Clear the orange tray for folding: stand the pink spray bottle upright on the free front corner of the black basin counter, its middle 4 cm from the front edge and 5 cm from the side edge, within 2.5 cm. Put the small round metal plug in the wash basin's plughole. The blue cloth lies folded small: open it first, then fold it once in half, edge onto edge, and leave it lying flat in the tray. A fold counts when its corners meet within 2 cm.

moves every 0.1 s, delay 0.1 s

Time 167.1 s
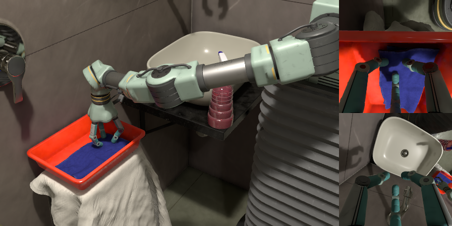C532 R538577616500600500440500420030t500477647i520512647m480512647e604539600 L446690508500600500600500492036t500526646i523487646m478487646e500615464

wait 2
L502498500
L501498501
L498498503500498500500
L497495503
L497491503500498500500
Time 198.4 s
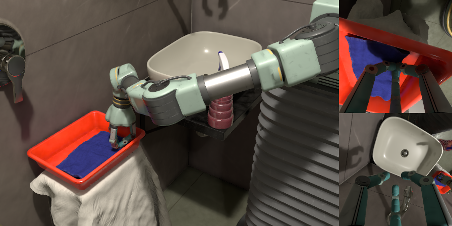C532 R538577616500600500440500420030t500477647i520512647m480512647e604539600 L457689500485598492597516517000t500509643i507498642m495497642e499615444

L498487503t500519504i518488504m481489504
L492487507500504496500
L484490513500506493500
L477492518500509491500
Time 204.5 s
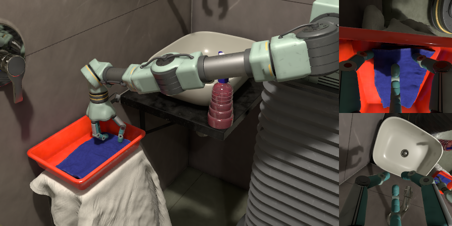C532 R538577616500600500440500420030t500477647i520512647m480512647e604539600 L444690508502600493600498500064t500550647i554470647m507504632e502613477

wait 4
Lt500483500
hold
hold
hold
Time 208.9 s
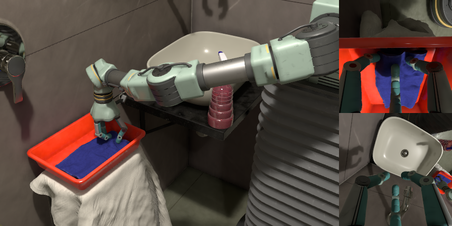C532 R538577616500600500440500420030t500477647i520512647m480512647e604539600 L447690508500600496599500490043t500534647i541476647m507504632e500615466

L502498497508500501500
L502498498508500501500
hold
L502498499
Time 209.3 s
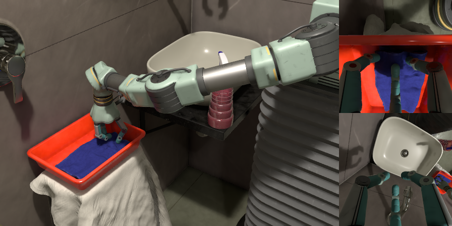C532 R538577616500600500440500420030t500477647i520512647m480512647e604539600 L447690508499600504599502490043t500534647i541476647m507504632e500616459

L502498500501500500500
hold
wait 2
L506498496
L509497494
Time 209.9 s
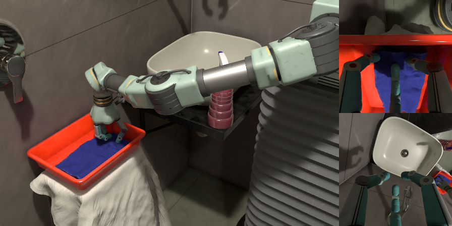C532 R538577616500600500440500420030t500477647i520512647m480512647e604539600 L447690508499600505599501490043t500534647i541476647m507504632e499616458

L509493494
L504488497
L496486502497499498500
L491488505495499496500
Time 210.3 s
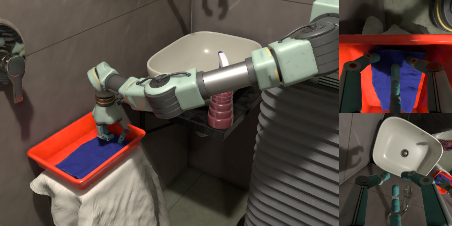C532 R538577616500600500440500420030t500477647i520512647m480512647e604539600 L449688507499600505599502490043t500534647i541476647m507504632e499615455

L490492507494499495500
L492494506494499496500
hold
hold
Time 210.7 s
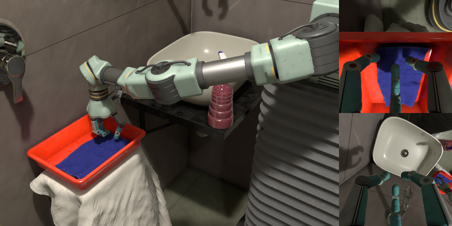C532 R538577616500600500440500420030t500477647i520512647m480512647e604539600 L445686509505600499600495492043t500534647i541476647m507504632e500612471

hold
hold
hold
hold
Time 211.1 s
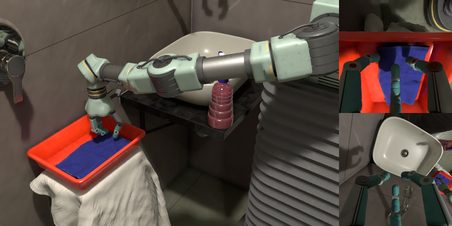C532 R538576616500600500440500420030t500477647i520512647m480512647e604539600 L445686509505600498600495492043t500534647i541476647m507504632e500612472

hold
hold
L504498499
hold
hold
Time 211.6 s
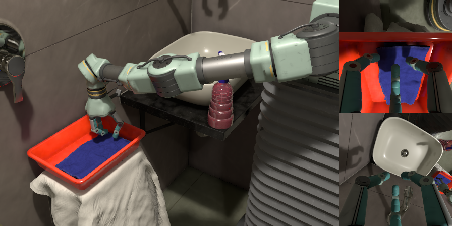C532 R538577616500600500440500420030t500477647i520512647m480512647e604539600 L445686509505600498600495492043t500534647i541476647m507504632e500612472

hold
L504497499
R502502499
R502505499e495509498 Le499503501
R502510499e495514498 L503497499e498506500
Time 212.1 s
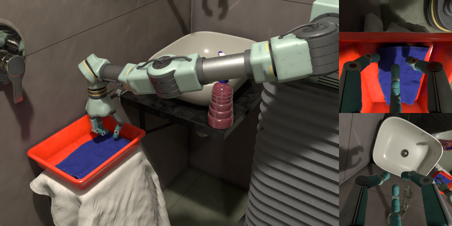C532 R538577616500600500440500420030t500477647i520512647m480512647e604539601 L445686509505600498600495492043t500534647i541476647m507504632e500612470

R502515499e495519497 Le497509498
R502518499e495522497 Le497511497
R502521499e495524497 Le496512497
R502522499e495525497 Le497513498
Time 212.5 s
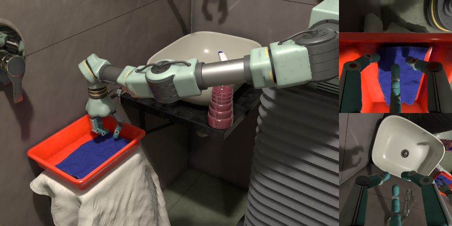C532 R538583616500600500440500420030t500477647i520512647m480512647e604546601 L445686509505600498600495492043t500534647i541476647m507504632e499616467

R502522499e495525497 Le497513499
R502520500e495524498 Le498512500
R502518500e495522498 L502498499e498510502
R502514499e495518498 Le499508503
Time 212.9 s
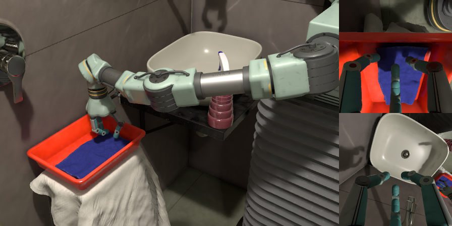C532 R538590616500600500440500420030t500477647i520512647m480512647e604553600 L445685508505600498600495492043t500534647i541476647m507504632e497620465

R502510499e495513498 L502499499
Re495508498
hold
hold
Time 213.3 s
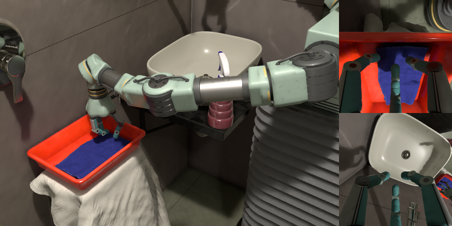C532 R538594616500600500440500420030t500477647i520512647m480512647e604556600 L445685508505600498600495492043t500534647i541476647m507504632e497622464

hold
Lt500523500i493504500m495497506
Lt500529500
hold
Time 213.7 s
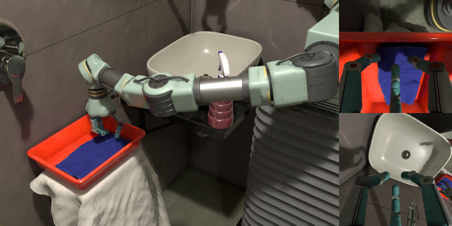C532 R538594616500600500440500420030t500477647i520512647m480512647e604556600 L445686508505600498600495492050t500552648i537479647m504502637e497621464

hold
hold
hold
Lt500501500
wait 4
L501498500
hold
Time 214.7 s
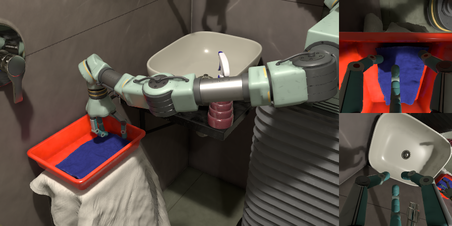C532 R538594616500600500440500420030t500477647i520512647m480512647e604556600 L445686508505600498600495492054t500563647i534480647m502501638e497622464

hold
L502498499
hold
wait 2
Le502504507
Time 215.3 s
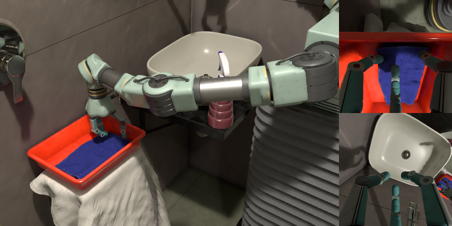C532 R538594616500600500440500420030t500477647i520512647m480512647e604556600 L445686509505600498600495492054t500563647i534480647m502501638e497621464

Le503509509
Le505513510
Le505514511
Le505513512
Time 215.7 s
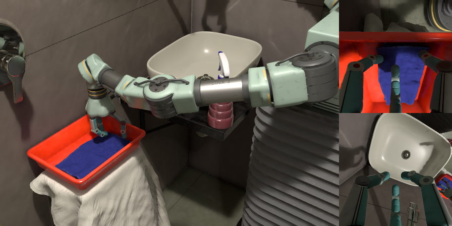C532 R538594616500600500440500420030t500477647i520512647m480512647e604556600 L445685508505600498600495492054t500563647i534480647m502501638e498625466

Le505512513
Le506511513
Le506510514
Le506510514
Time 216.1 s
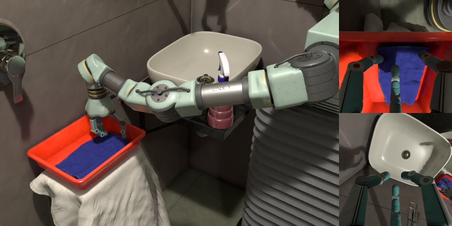C532 R538594616500600500440500420030t500477647i520512647m480512647e604556600 L445686508505600498600495492054t500563647i534480647m502501638e500630468

Le506509515
Le507509514
Le507507515
Le507507516
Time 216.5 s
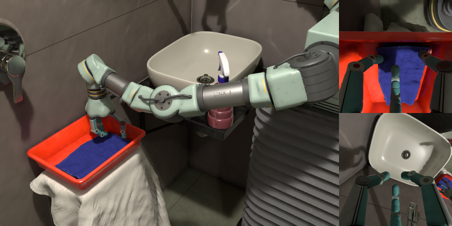C532 R538594616500600500440500420030t500477647i520512647m480512647e604556600 L445686509505600498600495492054t500563647i534480647m502501638e502634472

L501498501
L497500503500502500500
L492502506500503500500
L491505506500503500500
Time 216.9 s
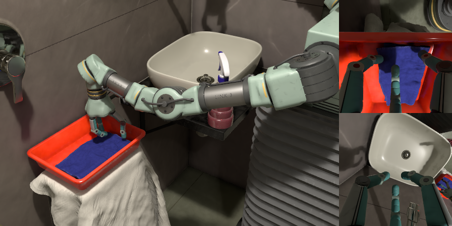C532 R538594616500600500440500420030t500477647i520512647m480512647e604556600 L443686510505600498599494490054t500563647i534480647m502501638e502631477

L493508503e499454530
L498509500500501501500e502461528
L502508498e504469521
L504505496e503484512
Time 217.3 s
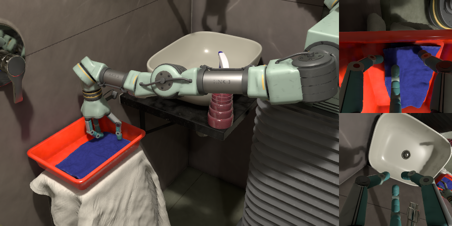C532 R538594616500600500440500420030t500477647i520512647m480512647e604556600 L441690511505600497599494488054t500563647i534480647m502501638e502617486

L505502497500500501500
hold
hold
hold
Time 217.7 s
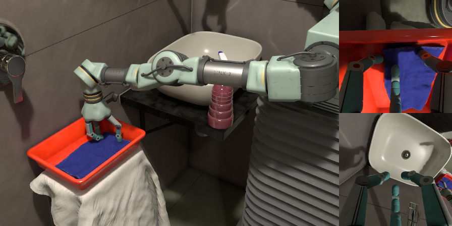C532 R538594616500600500440500420030t500477647i520512647m480512647e604556600 L441691511505600497599495488054t500563647i534480647m502501638e503614488

hold
hold
hold
hold
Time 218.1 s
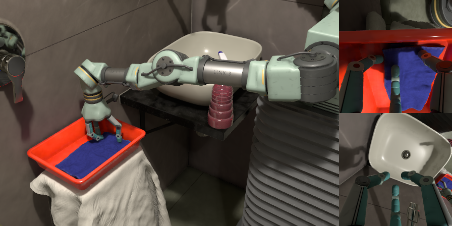C532 R538594616500600500440500420030t500477647i520512647m480512647e604556600 L441691511505600497599495488054t500563647i534480647m502501638e503614488

hold
hold
hold
hold
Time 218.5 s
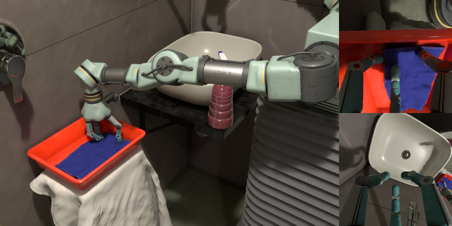C532 R538594616500600500440500420030t500477647i520512647m480512647e604556600 L441691511505600497599495488054t500563647i534480647m502501638e503614488

hold
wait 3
Li498501500
Li488507500
hold
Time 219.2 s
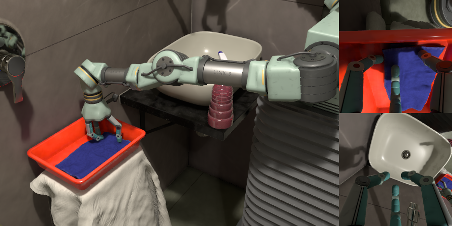C532 R538594616500600500440500420030t500477647i520512647m480512647e604556600 L441691511505600497599495488053t500563647i533481647m502501638e503614488

Li488507500
Li492505499
hold
hold
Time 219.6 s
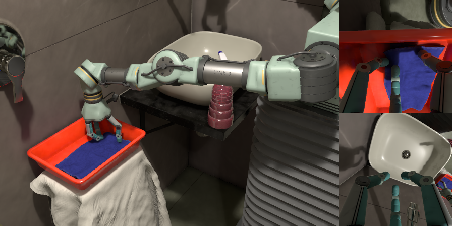C532 R538594616500600500440500420030t500477647i520512647m480512647e604556600 L441691511505600497599495488043t500563647i520489647m502501638e503614488

hold
Li499500500
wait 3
Lm506504492
Lm508505491
Lm508505491
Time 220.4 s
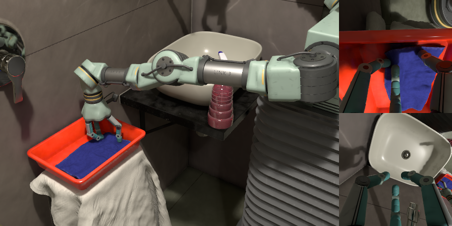C532 R538594616500600500440500420030t500477647i520512647m480512647e604556600 L441691511505600497599495488045t500563647i518489646m507504633e503614488

Lm505503491
Lm503502493
Lm502501493
hold
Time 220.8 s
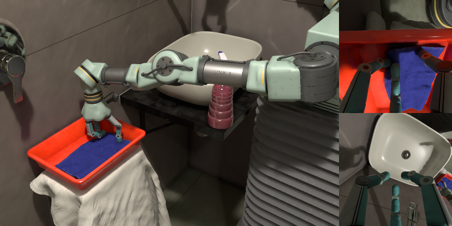C532 R538594616500600500440500420030t500477647i520512647m480512647e604556600 L441691511505600497599495488050t500563647i518489646m512507622e503614488

hold
hold
hold
hold
Lt500497499
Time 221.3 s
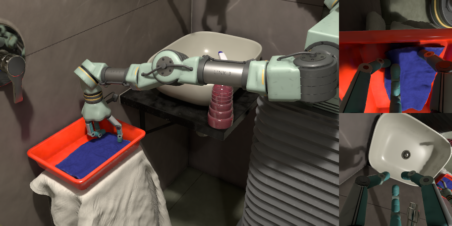C532 R538594616500600500440500420030t500477647i520512647m480512647e604556600 L441691511505600497599495488051t500564647i518489646m513507621e503614488

Lt500496499
hold
Lt500497499
hold
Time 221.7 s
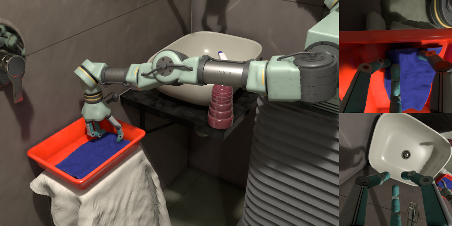C532 R538594616500600500440500420030t500477647i520512647m480512647e604556600 L441691511505600497599495488048t500561646i518489646m513507621e503614488

Lt500498499
Lt500497499
L504498499500501500500
L505498500501504499500t500497499e500516491
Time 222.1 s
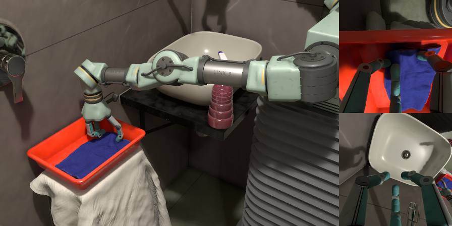C532 R538594616500600500440500420030t500477647i520512647m480512647e604556600 L441691511505600497599495488046t500558644i518489646m513507621e503615488

L506498501502507499500t500497499e497522489
L506498502502510499500t500497499e500519490
L507498502502512500500e500511498
L508498503501513500500e501504503
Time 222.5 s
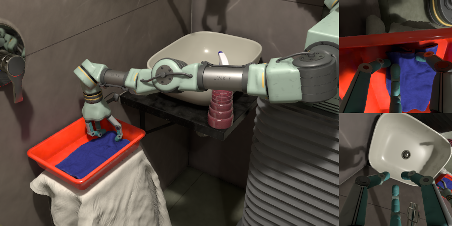C532 R538594616500600500440500420030t500477647i520512647m480512647e604556600 L441691512506600498598494480044t500554643i518489646m513507621e502621484

L509498504501512499500e502499503
L508499502500508500500e500501505
L505498499500504500500t500501500
hold
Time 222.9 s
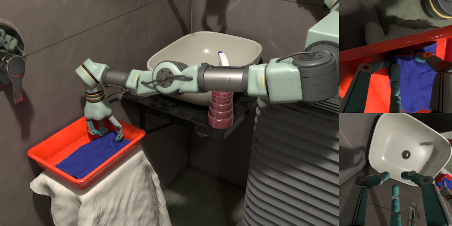C532 R538594616500600500440500420030t500477647i520512647m480512647e604556600 L442691513506600498594494468043t500554643i518489646m513507621e503621485

hold
hold
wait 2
Lm496497508
Lm492495511
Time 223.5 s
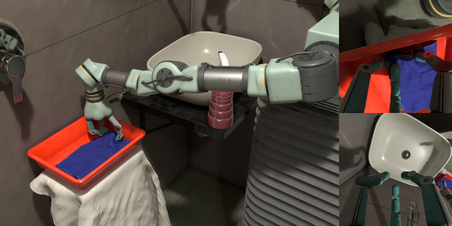C532 R538594616500600500440500420030t500477647i520512647m480512647e604556600 L442691513506600499594494467043t500554643i518489646m512507622e503620485

Lm492495510
Lm493496509
Lm495497507
Lm496498506
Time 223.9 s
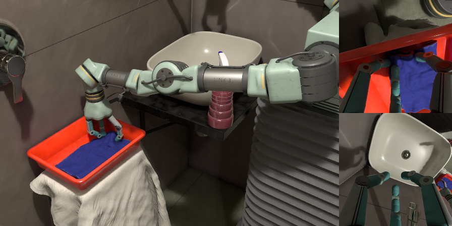C532 R538594616500600500440500420030t500477647i520512647m480512647e604556600 L442691513506600499594494467036t500554643i518489646m503501636e503620485

Lt500503502m496498506
Lt500506503m495498506
Lt500508503m495498506
hold
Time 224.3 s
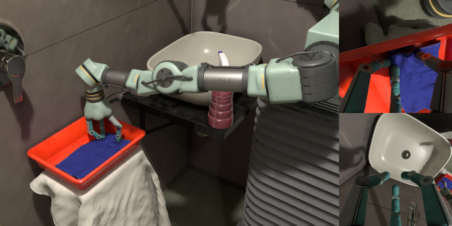C532 R538594616500600500440500420030t500477647i520512647m480512647e604556600 L442691513506600499594494467041t500561646i518489646m497499643e503620485

hold
hold
hold
hold
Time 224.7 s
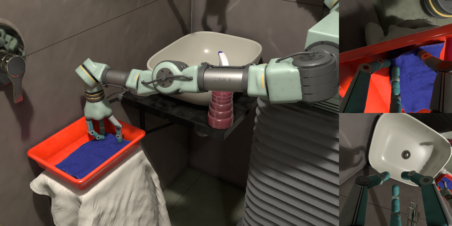C532 R538594616500600500440500420030t500477647i520512647m480512647e604556600 L442691513506600499594494467042t500563647i518489646m497499644e503620485

hold
hold
hold
hold
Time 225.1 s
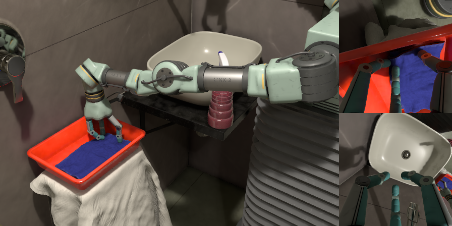C532 R538594616500600500440500420030t500477647i520512647m480512647e604556600 L442691513506600499594494467042t500563647i518489646m497499644e503620485

hold
hold
hold
hold
hold
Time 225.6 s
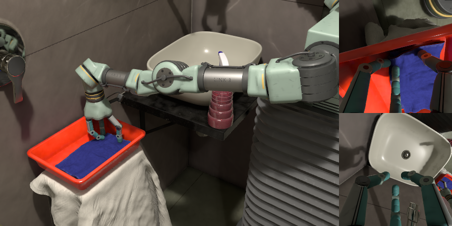C532 R538594616500600500440500420030t500477647i520512647m480512647e604556600 L442691513506600499594494467043t500564647i518489646m497499644e503620485

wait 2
Lt500504502
hold
Lt500505501
Lt500508500
Lt500509499
Lt500508499
